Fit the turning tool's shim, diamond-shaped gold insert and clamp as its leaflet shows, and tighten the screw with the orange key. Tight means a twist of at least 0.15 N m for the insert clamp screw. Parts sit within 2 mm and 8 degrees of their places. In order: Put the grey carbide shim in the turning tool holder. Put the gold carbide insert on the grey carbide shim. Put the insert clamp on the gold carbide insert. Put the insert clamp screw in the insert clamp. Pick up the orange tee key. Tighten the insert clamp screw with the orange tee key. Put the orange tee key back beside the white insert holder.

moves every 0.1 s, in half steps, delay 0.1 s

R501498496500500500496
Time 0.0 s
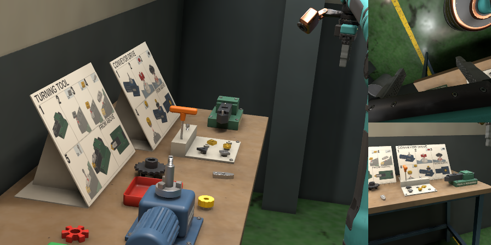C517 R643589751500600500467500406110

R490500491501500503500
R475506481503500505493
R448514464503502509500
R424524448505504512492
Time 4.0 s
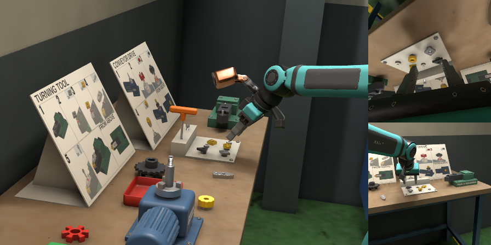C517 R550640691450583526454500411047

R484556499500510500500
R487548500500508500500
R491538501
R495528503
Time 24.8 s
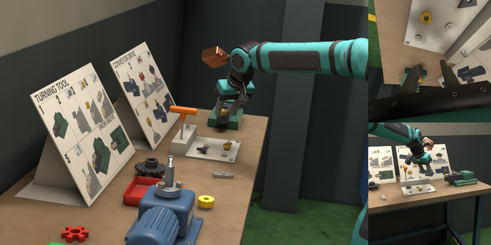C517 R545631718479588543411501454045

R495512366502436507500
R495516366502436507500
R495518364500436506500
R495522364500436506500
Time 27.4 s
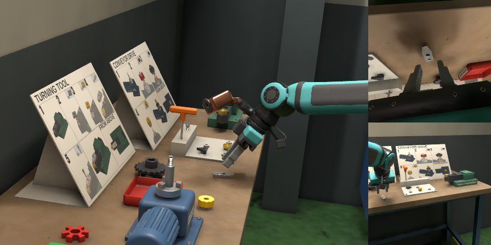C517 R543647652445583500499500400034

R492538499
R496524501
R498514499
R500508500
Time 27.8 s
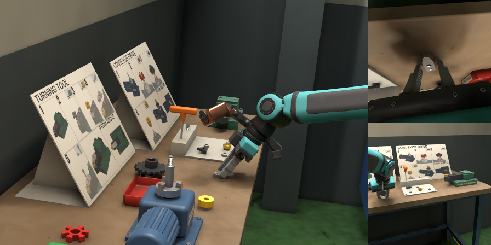C517 R541655652444583501499501400034

hold
hold
hold
R500498500500500500466
hold
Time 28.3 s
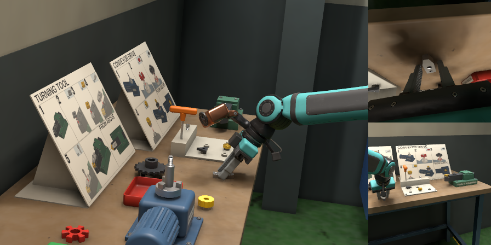C517 R541656652444583501499500400034

hold
R503498499
R503496499
R503494499
R502488501
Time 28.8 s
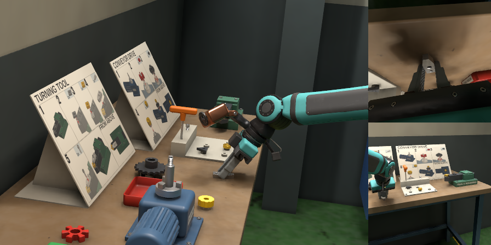C517 R541656652445583501499500400022

R502472501
R502460501
R501456498
R501464498
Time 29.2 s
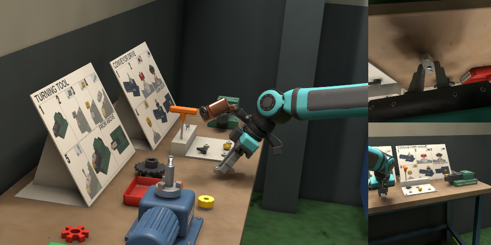C517 R541651653445583501499501400022

hold
R502490501
hold
hold
hold
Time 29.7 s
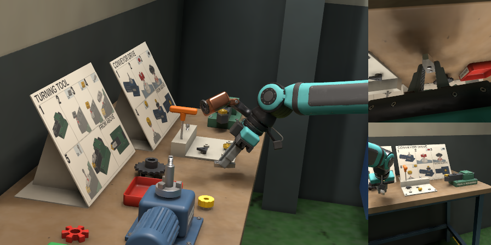C517 R541647652445583501499500400022

R502490520499508502500
R503480543499518502500
R505466577500532500500
R505456601501542498500
R506452618500550500500
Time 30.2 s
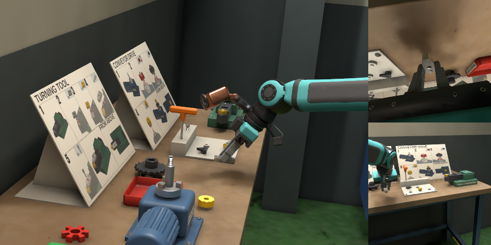C517 R541645659444583506489500401022

R507454622502552501500
R509458623502554501500
R511458623503554499500
R512462626503554499500
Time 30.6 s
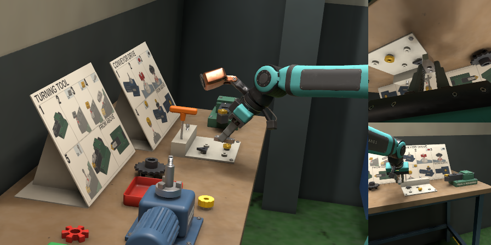C517 R542637681449583522459499409022

R512466626504554499500
R512470626504554499500
R512472626502556501500
R514476626502556501500
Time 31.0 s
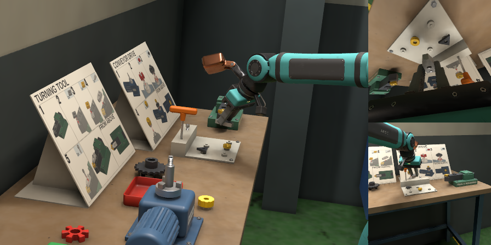C517 R543631704460583538430500428022

R514480626503556499500
R514484626503556499500
R514486626503556499500
R515490624503556499500
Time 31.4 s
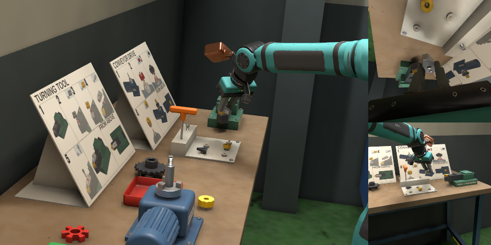C517 R545627728476583550410500457022

R515494624503556499500
R515498623503556499500
R514504620503554499500
R512510605503550499500
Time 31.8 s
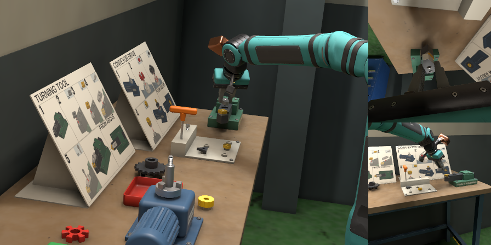C517 R547627751495583555400500491022

R510514585503540499500
R507516551503526499500
R504514520
R501508503
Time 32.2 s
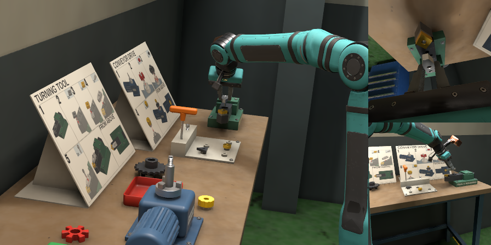C517 R549630768510583555402500518022

hold
R501498498
hold
hold
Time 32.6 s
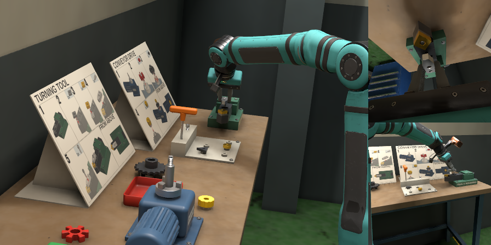C517 R549631769511583555402500519022

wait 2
R501494496
R502494494
hold
R501496496
hold
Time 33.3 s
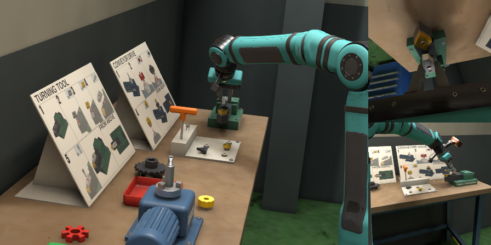C517 R549631768511583555402500519022

hold
R501498498
R501500498
R503506499
R503510497
R503512497
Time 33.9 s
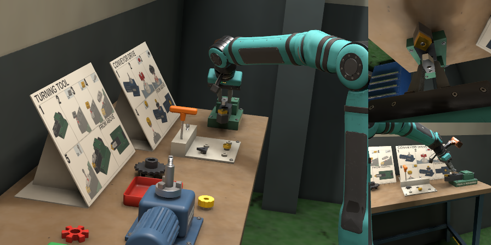C517 R549632768511583555402500519022

R501510498
R501510498
R501510498
R501508496
